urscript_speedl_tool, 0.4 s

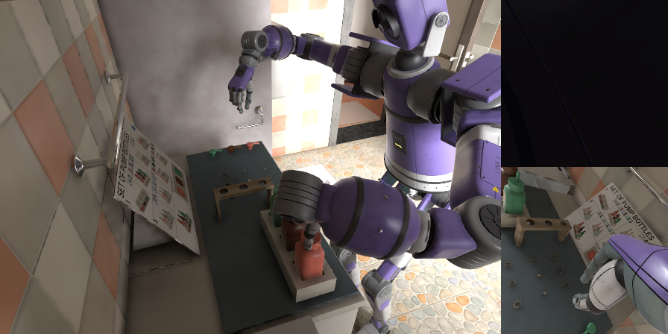R -44 431 973, 0 100 0, -55 0 -83, 10, tips 15 29 124, 15 65 125, 6 43 74, -10 40 65. L 107 505 452, -1 100 1, -34 1 -94, 36, tips 15 -20 124, 24 -70 126, 7 -71 125, -10 -42 56. Base. Camera 1497, -3 57 82, 100 5 0

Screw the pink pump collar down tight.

speedl(in_tool([0.000, 0.000, 0.000, 0.00, 0.00, 0.00]), a=5) # right
rq_move(228) # right
set_thumb([0.000, 0.000, 0.000]) # right
set_index([0.000, 0.000, 0.000]) # right
set_middle([0.000, 0.000, 0.000]) # right
set_ring([0.000, 0.000, 0.000]) # right
speedl(in_tool([0.000, 0.002, -0.001, 0.01, -0.01, 0.60]), a=5) # left
rq_move(199) # left
set_thumb([0.000, 0.000, 0.000]) # left
set_index([0.000, 0.000, 0.000]) # left
set_middle([0.000, 0.000, 0.000]) # left
set_ring([0.000, 0.000, 0.000]) # left
set_base([0.000, 0.000, 0.000])
